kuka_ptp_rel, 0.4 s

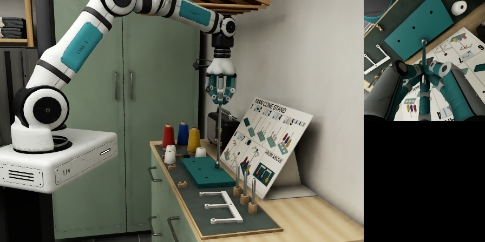R joints -54 30 74 0 76 25, 423 497 280, 0 0 -100, 88 48 0, 12, tips 0 -14 146, 13 -5 147, 9 10 146, -7 12 147, -14 -4 146. Torso joints 661. Base. Camera 691 -740 463, -31 93 -20, 95 32 1

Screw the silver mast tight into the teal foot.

PTP_REL {A1 -0.02, A2 -0.03, A3 0.06, A4 0.06, A5 0.05, A6 45.38}
GRIP(0.0)
